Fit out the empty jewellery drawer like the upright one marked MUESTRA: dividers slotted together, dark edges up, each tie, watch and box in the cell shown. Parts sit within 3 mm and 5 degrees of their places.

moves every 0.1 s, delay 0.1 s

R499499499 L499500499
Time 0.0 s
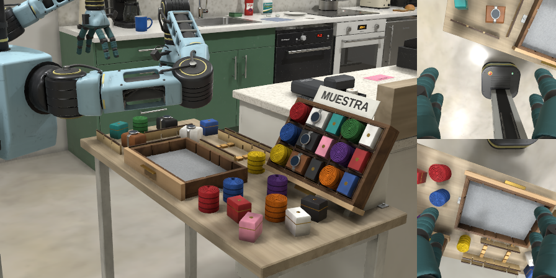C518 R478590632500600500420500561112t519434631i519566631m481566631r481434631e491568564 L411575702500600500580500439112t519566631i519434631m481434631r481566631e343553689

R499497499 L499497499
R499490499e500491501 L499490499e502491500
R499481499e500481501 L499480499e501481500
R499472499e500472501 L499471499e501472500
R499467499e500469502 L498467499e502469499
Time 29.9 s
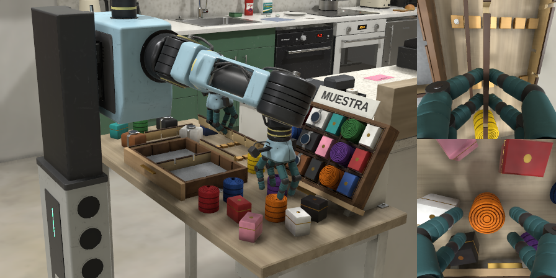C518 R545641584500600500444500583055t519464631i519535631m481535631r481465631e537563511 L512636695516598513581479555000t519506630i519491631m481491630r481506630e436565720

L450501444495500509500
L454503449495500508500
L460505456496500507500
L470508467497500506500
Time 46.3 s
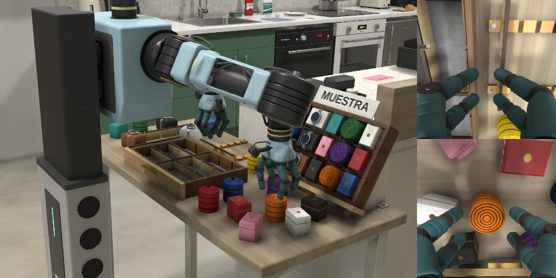C518 R545641584500600500444500583055t519464631i519535631m481535631r481465631e537563511 L505639694500600499583501556017t519517631i519483631m481483631r481517631e434565720

L508505511
hold
L500501501
hold
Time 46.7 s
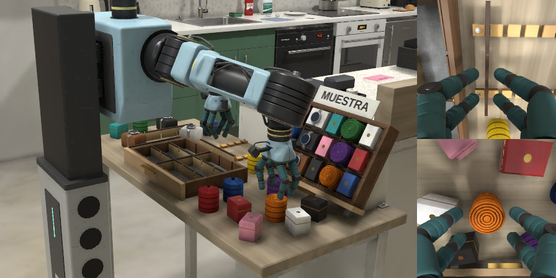C518 R545641584500600500444500583055t519464631i519535631m481535631r481465631e537563511 L508641698500600500583500556017t519517631i519483631m481483631r481517631e437566719

hold
L499501500
L499507500500501500500e504500499
L499515500
L499525500
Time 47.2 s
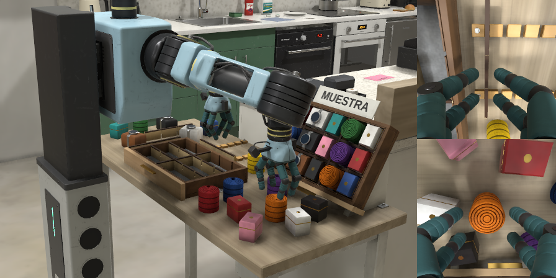C518 R545641584500600500444500583055t519464631i519535631m481535631r481465631e537563511 L508642698500600500583500556017t519517631i519483631m481483631r481517631e437566719

L499532500
L499532500500500500500
L499526500
L498516500
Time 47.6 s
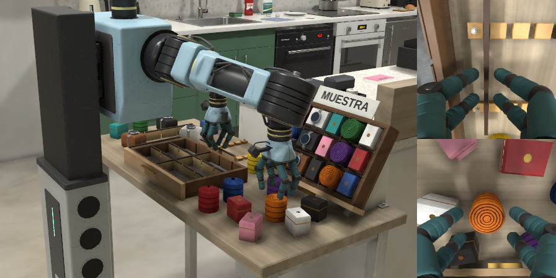C518 R545641584500600500444500583055t519464631i519535631m481535631r481465631e537563511 L508652698500600500583500556017t519517631i519483631m481483631r481517631e439569718

hold
hold
hold
hold
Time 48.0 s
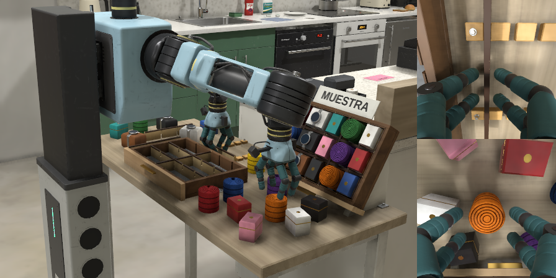C518 R545641584500600500444500583055t519464631i519535631m481535631r481465631e537563511 L508655698500600500583500556017t519517631i519483631m481483631r481517631e440571717

Lt500495500i500504500m500504500r500496500
hold
Lt500495500i500504500m500504500r500496500
Lt500495500i500505500m500504500r500496500
Lt500495500m500504500r500496500
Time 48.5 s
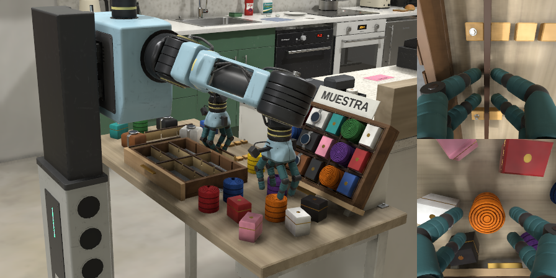C518 R545641584500600500444500583055t519464631i519535631m481535631r481465631e537563511 L508655698500600500583500556009t519512631i519487631m481486631r481513631e440571717

Lt500495500i500505500m500504500r500496500
Lt500499499i500499500m500504500r500496500
Lt500500499i500499500m500499500r500496500
Lt500497499i500503499m500501500r500499500
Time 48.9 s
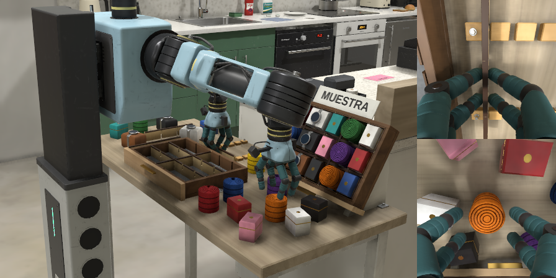C518 R545641584500600500444500583055t519464631i519535631m481535631r481465631e537563511 L508655698500600500583500556003t519509632i519489631m481489631r481510631e440571717

Lt500487495i500519492m500517492r500484492
Lt500477488i500533480m500532480r500470480
Lt500472481i500540470m500539470r500463470
L499495500m500538471
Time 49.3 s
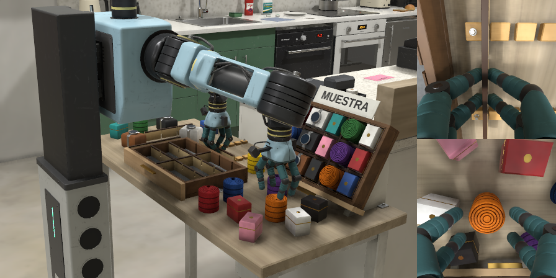C518 R545641584500600500444500583055t519464631i519535631m481535631r481465631e537563511 L508655698500600500583500556000t519507631i519491631m481491631r481507630e440571717

L499485499t500473482
L499471495500503500500r500465472
L498456488500509500500
L496453477500518500500
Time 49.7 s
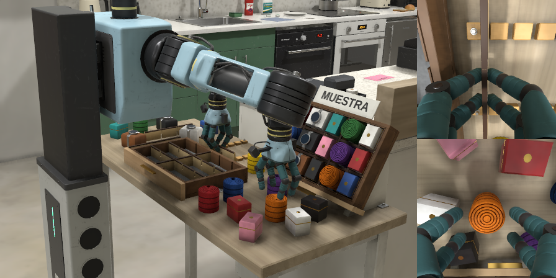C518 R545641584500600500444500583055t519464631i519535631m481535631r481465631e537563511 L508653698500600500583500556000t519506630i519491631m481491630r481506630e439570718

L494459464501528501500
L492472453501536501500
L491484447501541501500e517492496
L491493445501543501500
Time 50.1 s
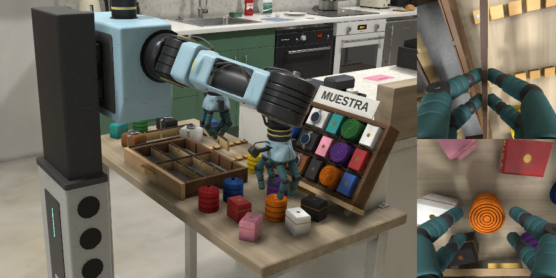C518 R545641584500600500444500583055t519464631i519535631m481535631r481465631e537563511 L507638688500600501595499532000t519506630i519491631m481491630r481506630e439565719

L491498444501544501500
L491499444501544501500
L490499444501544500500
L490499444501543500500
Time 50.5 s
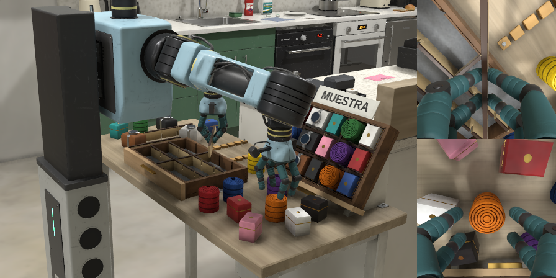C518 R545641584500600500444500583055t519464631i519535631m481535631r481465631e537563511 L504636670500600503599500483000t519506630i519491631m481491630r481506630e447564716

L490500445500543499500
L491502447500541499500
L491504452500537499500
L493506461500530500500
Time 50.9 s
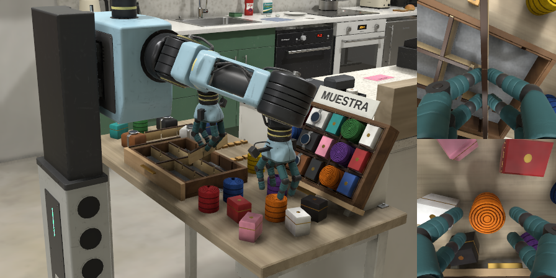C518 R545641584500600500444500583055t519464631i519535631m481535631r481465631e537563511 L501636652502600504579501439000t519506630i519491631m481491630r481506630e456565711

L494509472500522500500
L496509483500514500500
L497506491
hold
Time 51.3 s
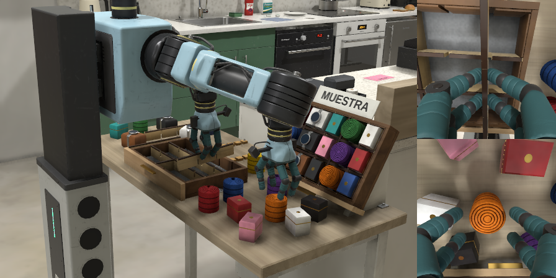C518 R545641584500600500444500583055t519464631i519535631m481535631r481465631e537563511 L499639641503600504558501419000t519506630i519491631m481491630r481506630e463566705

hold
hold
L499500501i500539469r500465473
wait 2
L498500502e500496501
hold
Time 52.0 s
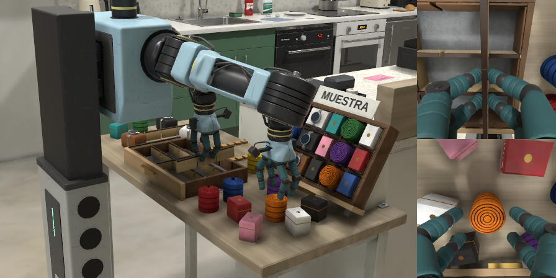C518 R545641584500600500444500583055t519464631i519535631m481535631r481465631e537563511 L499640640503600503556501417000t519506630i519491631m481491630r481506630e464567705

hold
hold
hold
L499501499501501500500
L499503498504501501500
